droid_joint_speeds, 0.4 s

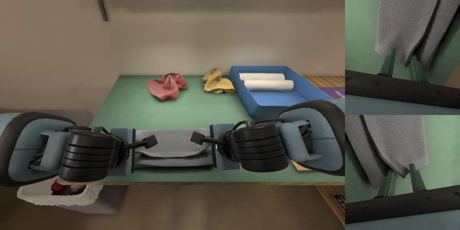R joints 133 41 -107 138 53 -74 10, 458 -117 38, 53 15 -83, 84 3 54, 28. L joints 118 41 -91 140 50 -88 9, 444 114 37, 54 -11 -84, -84 -3 -54, 28. Torso joints 307. Base. Head 0 45. Camera 226 0 410, 71 0 -71, 0 -100 0

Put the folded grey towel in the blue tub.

[0.02, 0.00, 0.02, -0.01, 0.09, 0.01, -0.03, 0.74, 0.01, 0.01, 0.02, 0.01, 0.05, 0.00, -0.01, 0.75, 0.000, 0.000, 0.000, 0.000, 0.00, 0.00]
